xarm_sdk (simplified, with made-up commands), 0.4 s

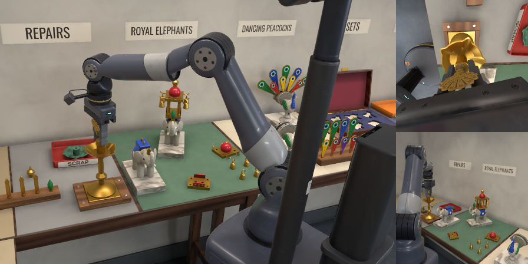R 563 228 206, 0 1 -100, 99 -10 0, 27. Base. Camera -399 838 807, 61 -66 -45, -70 -71 8
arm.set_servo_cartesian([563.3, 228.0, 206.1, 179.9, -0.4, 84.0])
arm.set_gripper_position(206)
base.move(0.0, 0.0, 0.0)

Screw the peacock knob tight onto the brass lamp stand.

arm.set_servo_cartesian([563.0, 227.4, 206.3, 180.2, -0.3, 44.9])
arm.set_gripper_position(145)
base.move(-0.1, 0.2, 0.0)
